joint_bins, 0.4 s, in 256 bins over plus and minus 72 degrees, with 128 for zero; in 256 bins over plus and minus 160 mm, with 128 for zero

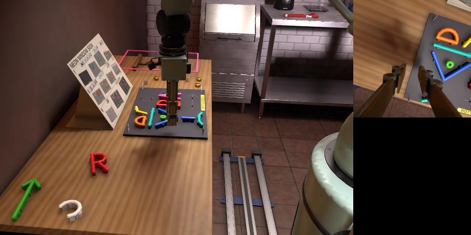R joints 13 56 107 0 17 -68, 751 -172 99, 0 0 -100, 81 -58 0, 35. Torso joints 319. Base. Camera -67 550 694, 65 -59 -48, -67 -75 2

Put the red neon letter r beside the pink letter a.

128 128 128 128 128 128 51 128 173 81 148
